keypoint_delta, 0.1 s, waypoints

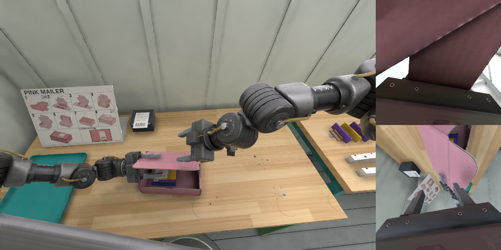R -20 433 277, -63 73 26, -4 31 -95, 70. L -112 561 276, 100 -7 4, -8 -66 75, 63. Base. Head 8 49. Camera 710, 0 76 65, 100 0 0

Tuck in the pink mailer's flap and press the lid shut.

R497529478499500499499500499 L500500500500506493499494507 B500500500 E499500
